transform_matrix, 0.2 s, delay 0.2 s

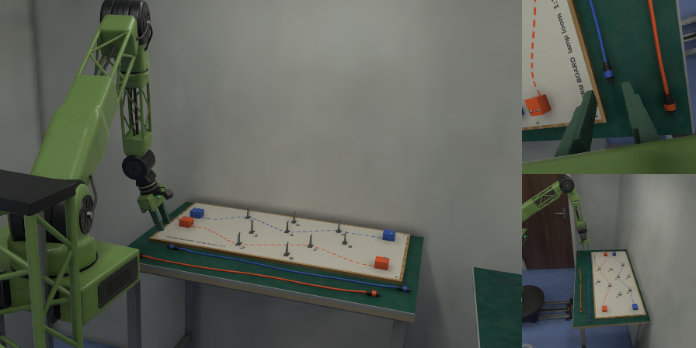R 785 147 88, 20 -27 -94, -98 -4 -19, 36. Base. Camera -855 -772 859, 90 32 -29, 35 -94 4
matrix: -0.010 -0.981 0.195 0.785 -0.961 -0.044 -0.272 0.147 0.275 -0.190 -0.942 0.088; gripper: 0.036
base: 0.000 0.000 0.000

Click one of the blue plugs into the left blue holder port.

matrix: -0.011 -0.981 0.195 0.795 -0.962 -0.043 -0.271 0.131 0.274 -0.191 -0.943 0.046; gripper: 0.026
